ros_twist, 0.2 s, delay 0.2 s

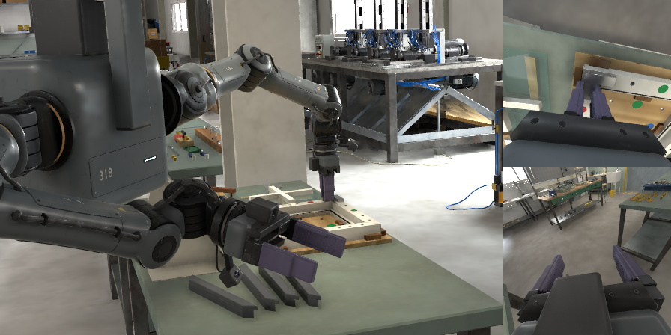R 536 -201 257, 97 0 -26, 0 -100 0, 94. L 127 857 59, 0 1 -100, 66 -75 0, 17. Base. Camera 896 -1079 575, -45 87 -20, 89 45 -6

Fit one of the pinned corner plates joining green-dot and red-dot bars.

right_twist: {linear: {x: 0.000, y: 0.000, z: 0.000}, angular: {x: 0.00, y: 0.00, z: 0.00}}
right_gripper: {position: 0.094}
left_twist: {linear: {x: 0.003, y: -0.009, z: -0.023}, angular: {x: 0.00, y: 0.00, z: 0.00}}
left_gripper: {position: 0.000}
cmd_vel: {linear: {x: 0.000, y: 0.000}, angular: {z: 0.00}}
